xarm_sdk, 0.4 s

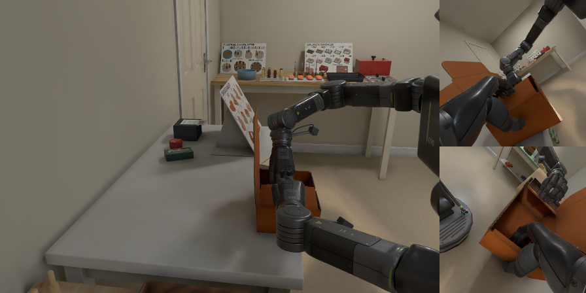R 450 -116 819, 1 -4 -100, -7 100 -4, 47, tips 15 16 124, 21 77 125, 4 78 125, -12 78 121, -27 81 110. L 440 85 879, 2 -69 -72, -1 72 -69, 63, tips 15 -8 124, 21 -87 126, 4 -85 125, -13 -86 122, -28 -88 109. Base. Camera 500 881 1330, 15 -93 -35, -99 -15 -1
right.set_servo_cartesian([450.3, -116.1, 818.7, -177.6, 0.2, -175.8])
right.set_gripper_position(413)
right.move_thumb(15.0, 16.0, 124.1)
right.move_index(21.0, 77.3, 125.4)
right.move_middle(3.9, 78.0, 125.4)
right.move_ring(-12.3, 78.2, 121.4)
right.move_little(-27.1, 80.5, 109.5)
left.set_servo_cartesian([440.4, 84.7, 879.2, -136.3, 0.2, -178.7])
left.set_gripper_position(560)
left.move_thumb(15.4, -7.5, 124.4)
left.move_index(20.6, -86.6, 125.8)
left.move_middle(4.3, -85.0, 124.5)
left.move_ring(-12.6, -85.7, 122.0)
left.move_little(-27.7, -88.2, 109.4)
base.move(0.0, 0.0, 0.0)

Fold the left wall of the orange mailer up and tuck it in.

right.set_servo_cartesian([449.0, -119.1, 805.4, -175.8, -0.1, -175.9])
right.set_gripper_position(442)
right.move_thumb(15.0, 16.8, 124.0)
right.move_index(20.7, 86.1, 126.4)
right.move_middle(3.7, 76.2, 126.1)
right.move_ring(-12.2, 78.0, 121.3)
right.move_little(-27.0, 80.1, 109.4)
left.set_servo_cartesian([441.4, 82.7, 875.4, -137.9, 0.3, -178.4])
left.move_thumb(15.4, -7.6, 124.4)
left.move_index(21.4, -86.0, 125.8)
left.move_middle(4.3, -85.5, 124.9)
left.move_ring(-12.5, -84.9, 122.0)
